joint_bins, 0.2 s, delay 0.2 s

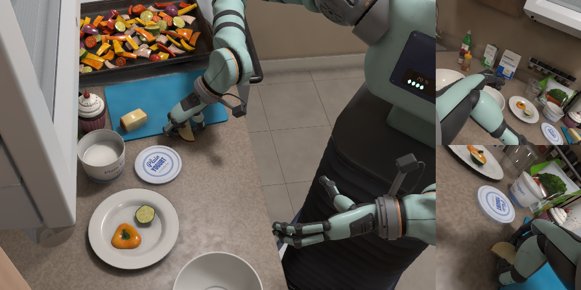R joints -21 67 2 138 52 -96 105, 306 -418 -1, 1 -1 -100, 80 -60 2, 18, tips 13 16 90, 14 56 91, 5 37 58. L joints 42 21 -37 121 52 -64 109, 419 -97 193, -11 -93 -36, -99 12 0, 81, tips 13 21 97, 18 -99 98, 3 -100 99. Torso joints 305. Camera 815 -10 822, -52 -32 -80, -59 81 5

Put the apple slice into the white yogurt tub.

132 135 140 131 143 119 134 50 128 128 128 128 128 128 128 128 128 128 128 128 128 128 128 128 255 128 128 128 128 128 128 128 128 128 128
